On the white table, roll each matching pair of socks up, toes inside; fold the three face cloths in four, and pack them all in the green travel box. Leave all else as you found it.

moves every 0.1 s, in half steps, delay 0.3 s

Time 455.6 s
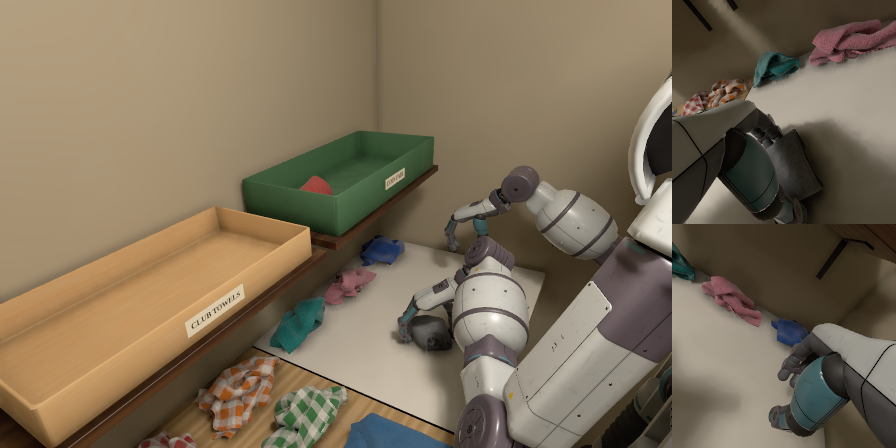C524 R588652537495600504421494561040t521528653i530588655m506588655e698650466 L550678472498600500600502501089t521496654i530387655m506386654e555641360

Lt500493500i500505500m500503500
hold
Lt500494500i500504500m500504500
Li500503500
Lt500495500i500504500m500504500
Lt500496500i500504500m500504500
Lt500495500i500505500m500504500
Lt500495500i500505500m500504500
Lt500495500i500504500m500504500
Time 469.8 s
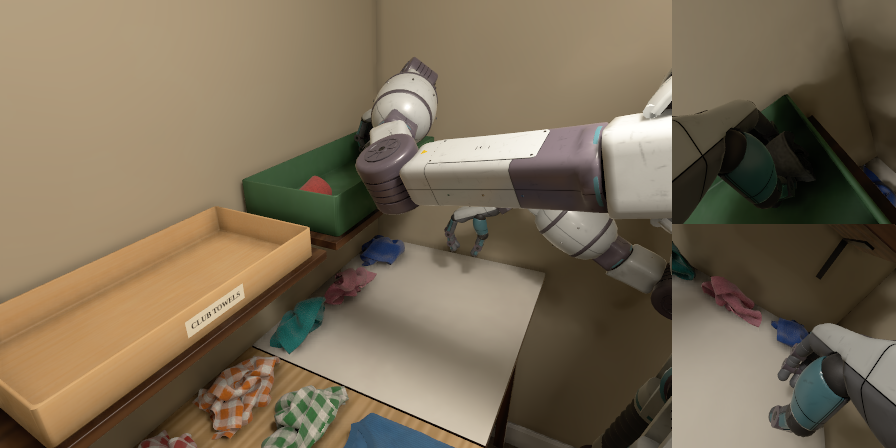C524 R588652537495600504421494561040t521528653i530588655m506588655e698650466 L526585566495600504581506442024t522462652i530419654m506417653e524562439

hold
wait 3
L500502498
L500506498
L500508498
L500506500
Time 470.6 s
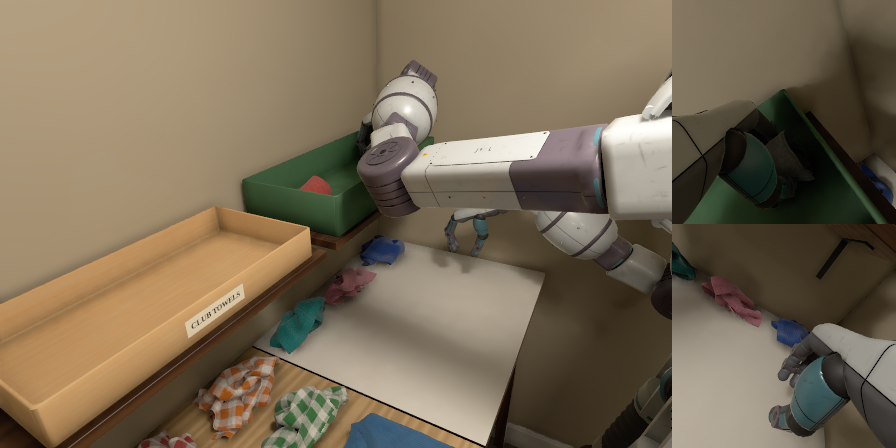C524 R588652537495600504421494561040t521528653i530588655m506588655e698650466 L526587566496600503582505443024t522462652i530419654m506417653e525563439

L500504500
L500504500
hold
hold
hold
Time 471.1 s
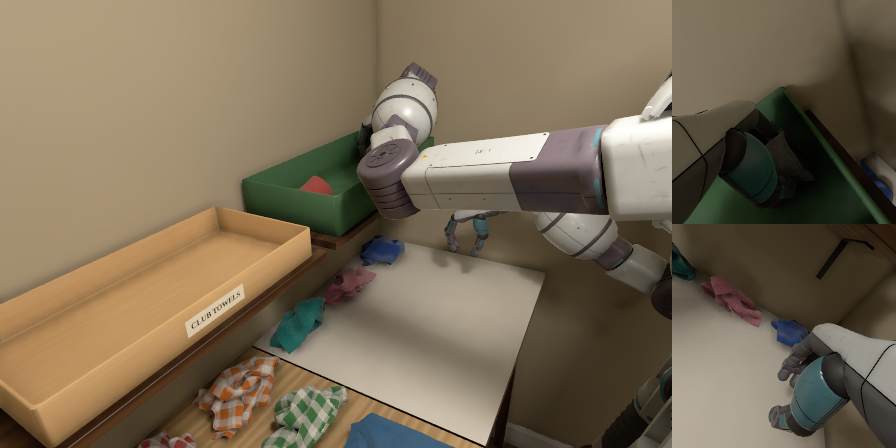C524 R588652537495600504421494561040t521528653i530588655m506588655e698650466 L526588565496600503582505443024t522462652i530419654m506417653e525564439

Lt500498500
Lt500501501i500500501m499500501
Lt500506501i500496501m499497501
Lt500508501i500495501
Lt500507500m500497500
Lt500505500i500497500
Lt500501500i500499500
hold
Lt500502500i500498500m500498500
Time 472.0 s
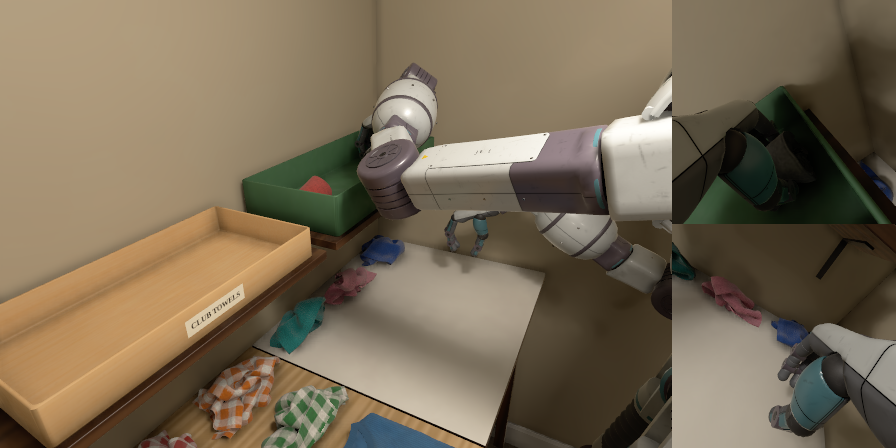C524 R588652537495600504421494561040t521528653i530588655m506588655e698650466 L526588565496600503582505443036t521470653i530414655m506414654e525564439

Lt500502500
L498500502
hold
Lt500503500i500498500m500497500
hold
Li500498500
hold
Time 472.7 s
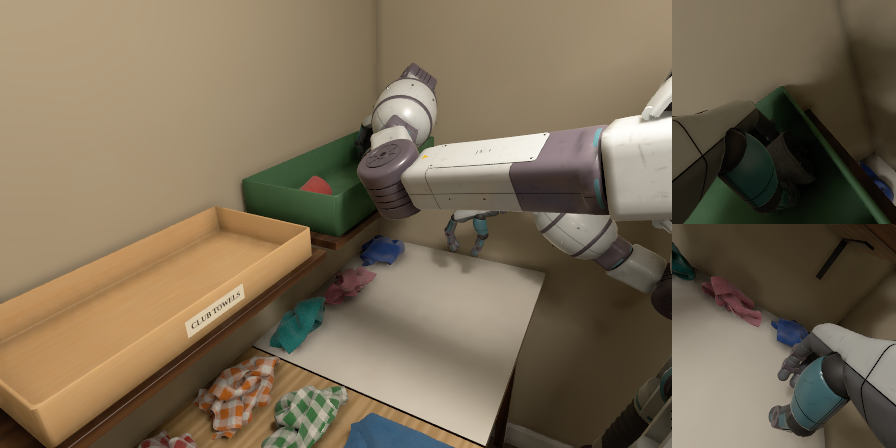C524 R588652537495600504421494561040t521528653i530588655m506588655e698650466 L526588566496600503582505443042t521473653i530411655m506411654e525564439

Lt500502500i500497500m500498500
Lt500503500m500497500
hold
hold
L500498500t500502500i500498500m500498500
Lt500503500i500497500m500498500
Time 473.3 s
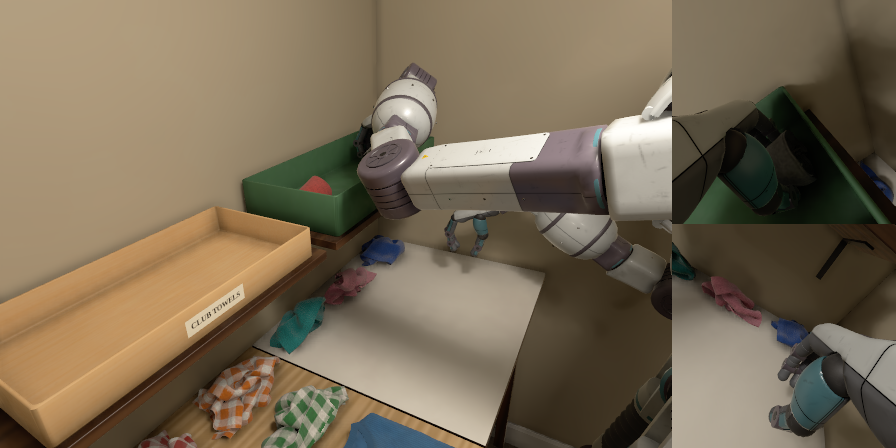C524 R588652537495600504421494561040t521528653i530588655m506588655e698650466 L526588566496600503582505443051t521477653i530406655m506406654e525564439

Lm500498500
hold
Lt501502500i500498500m500498500
Lt501503500i500497500m500497500
hold
hold
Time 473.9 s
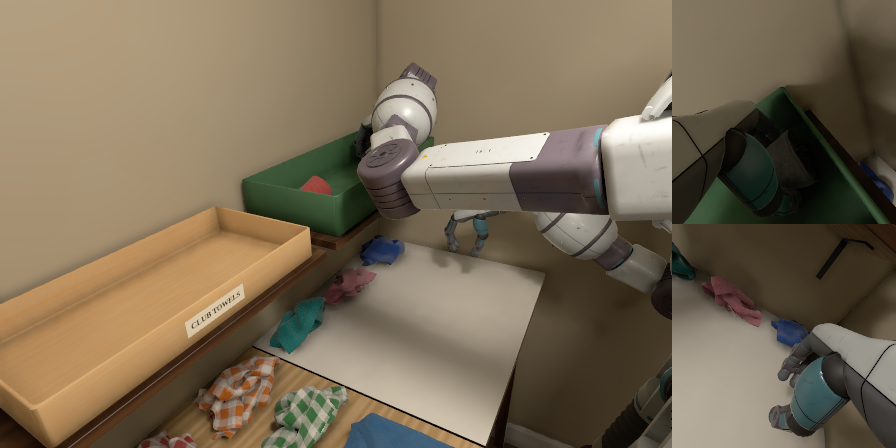C524 R588652537495600504421494561040t521528653i530588655m506588655e698650466 L526588566496600503582505443058t521481653i530403655m505403655e525564439

hold
hold
Lt500503500i500497500m500497500
L500498500
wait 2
Lt500503500i500498500m500497500
Li500497500
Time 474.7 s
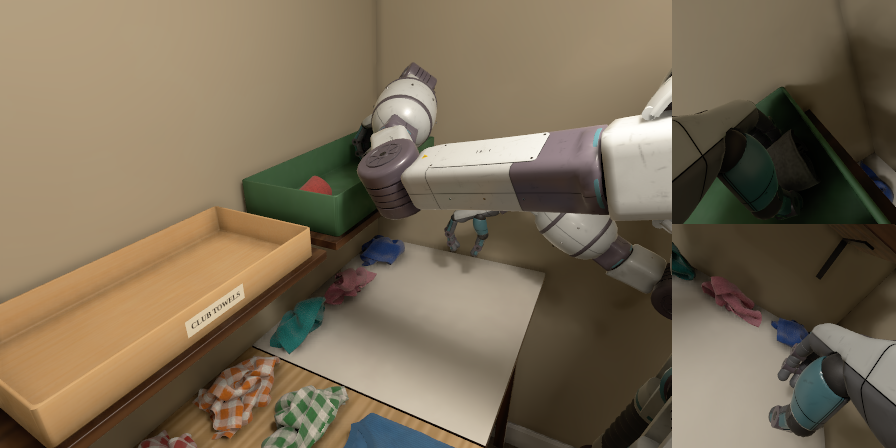C524 R588652537495600504421494561040t521528653i530588655m506588655e698650466 L526588566496600503582505443067t521486653i530398655m505398654e525563439

Li500498500e498492500
hold
L500498500t500503500i500497500m500497500
L500500500
L500498500t500503500
L500494500t500504500i500496500m501496500
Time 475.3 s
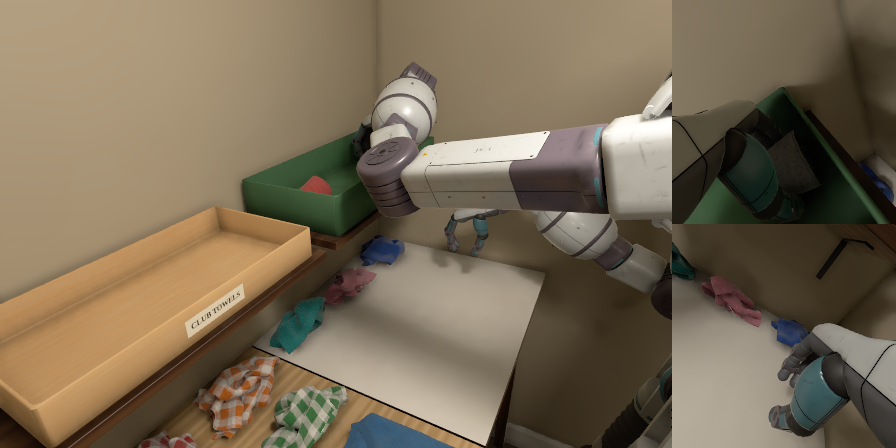C524 R588651537495600504421494561040t521528653i530588655m506588655e698650466 L526587566496600504582505443073t521489653i530396655m505395654e524562439

Li500497500
L500496500t500505500i500495500m500495500
L500488500t500502500i500498500m500498500
L502472500500502502500t500503500i500497500m500497500
L502450498501504506500
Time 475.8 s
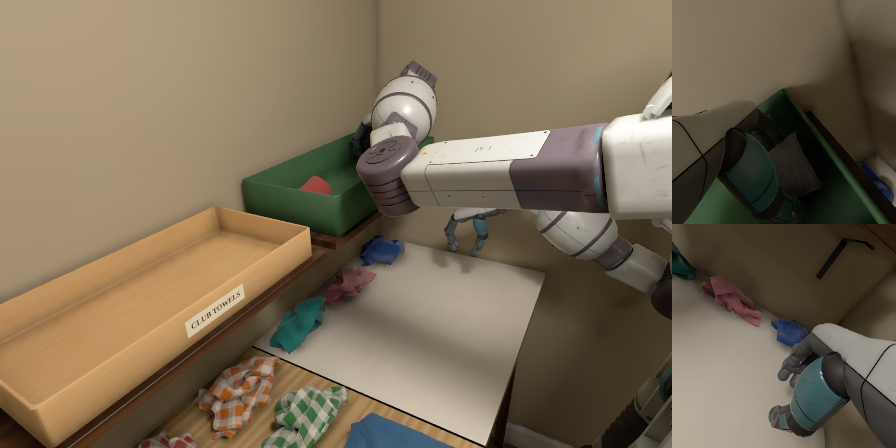C524 R588652537495600504421494561040t521528653i530588655m506588655e698650466 L526587566496600503582505443083t521494653i530390655m506390654e524562439

L502428498505504509500
L503422494507506511500t500499500i500501500m500501500
L507432491507508509500t500499500e483468488
L513448479505512509500t500498500i500502500m500503500
L518454466507514509500t500497500i500501500m500501500
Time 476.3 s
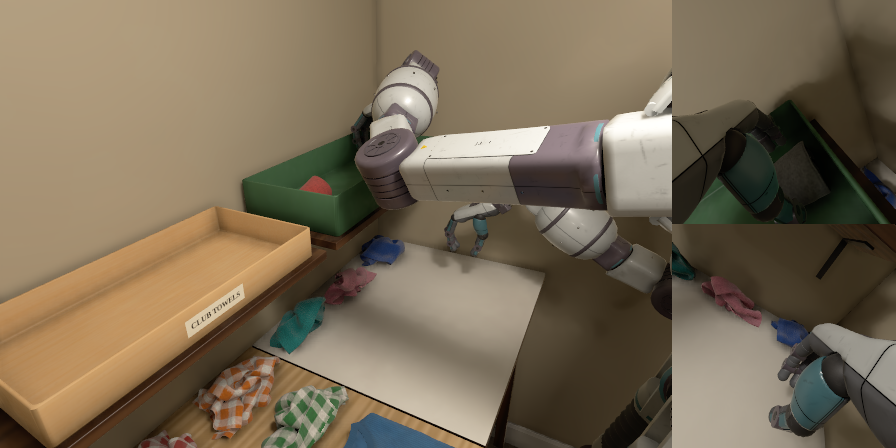C524 R588652537495600504421494561040t521528653i530588655m506588655e698650466 L526576566492600506580510441089t521497653i530387655m506387654e523556439

L526462449507518507500t500493500i500503500m500502500
L534466434507520507500t500498500i500502500m500502500
L534470432505520507500i499500500m500501500
L531482441504516504500t500496500i500502500m500503500e469506454
L521490462502512502500t500501500i500499500m499500500
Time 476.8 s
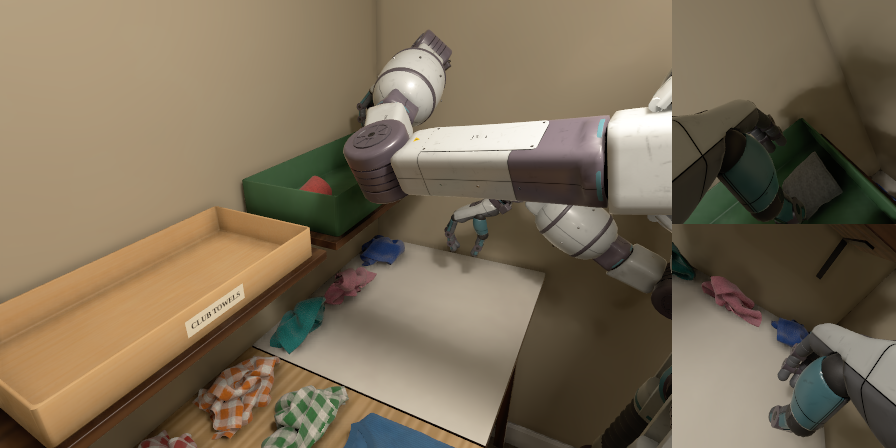C524 R588652537495600504421494561040t521528653i530588655m506588655e698650465 L530563558485598514571520433082t521492653i530390655m506389654e515555430

L510496483t500497500i500502500m500501500
Lt500502500
hold
hold
R483504504502496504500
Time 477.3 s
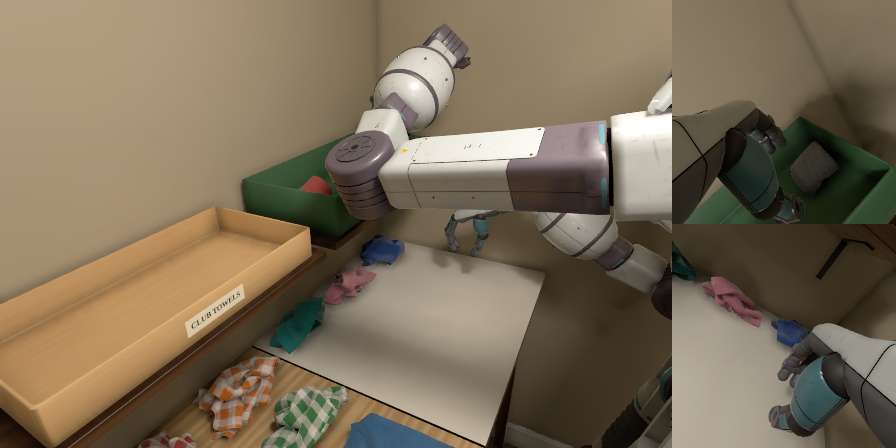C524 R588652537495600504421494561040t521528653i530588655m506588655e698650465 L536559547483597518563525426079t521491653i530391655m506391654e511556423

R465512510505490509500i500499500m500499500
R444526517507484513500
R431536522508480515500t500501500
R423540523508476517500m500499500
R419538523506474515500i500499500
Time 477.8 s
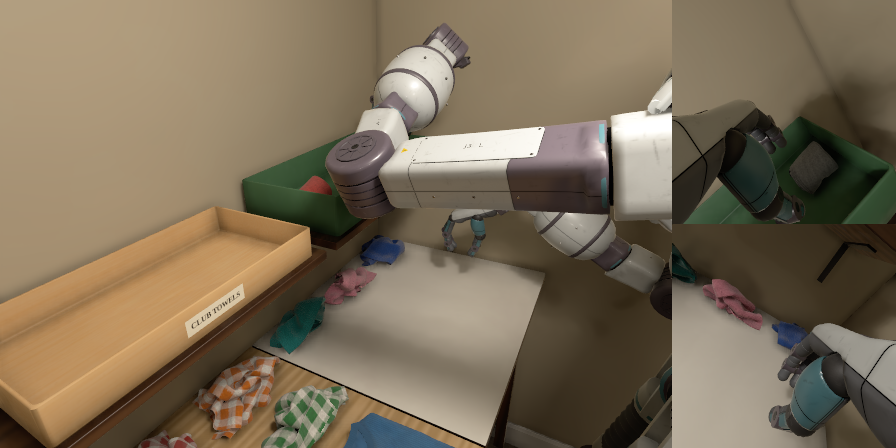C524 R583653538492599506418490557040t521528653i530588655m506588655e696650467 L536559547484597518563524426080t521492653i530392655m506391654e511556423

R417534522507474513500e469494543
R415530522505474511500e462492550
R415526520503472506500t500501500i500499500m500499500e455488559 L500502500
R413522522504470504500
R413520522504470502500
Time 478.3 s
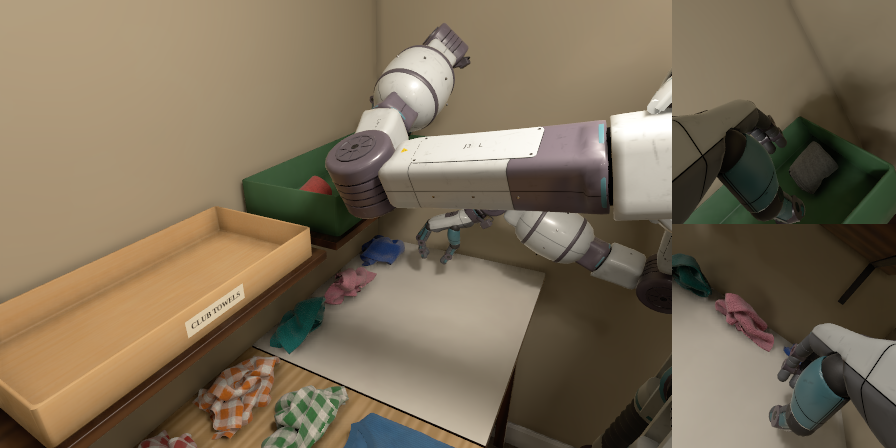C524 R563662544480598508410478538037t521529653i530587655m506587655e690648477 L536559548484597518563524426080t521492653i530392655m506391654e511556423

R411518522502468500500t500501500i500499500
R409516519500466498500
R409512519500464496500
R407512517498464496500e402460565
R410510515499464494500m500499500e393458556
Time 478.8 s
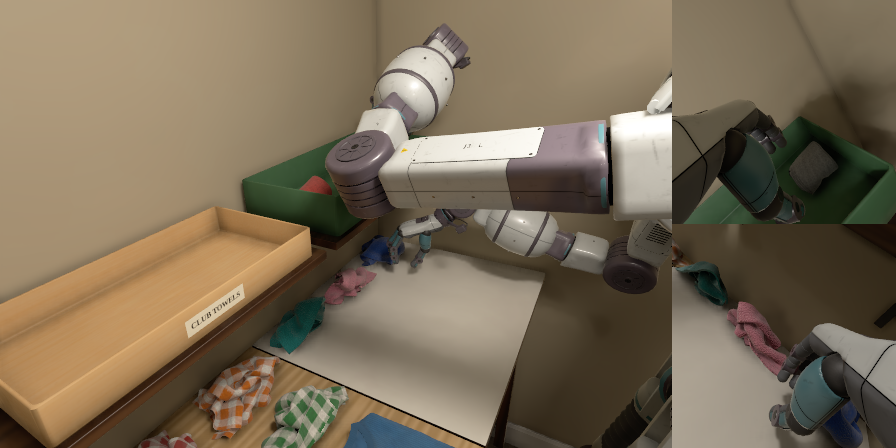C524 R541668550477597505404477513036t522530653i530586655m506586655e675642496 L536559548484597518563524426080t521492653i530392655m506391654e511556423

R422506513499468494500
R444500512498476496500
R471498507498488498500
R490498501500496500500
hold
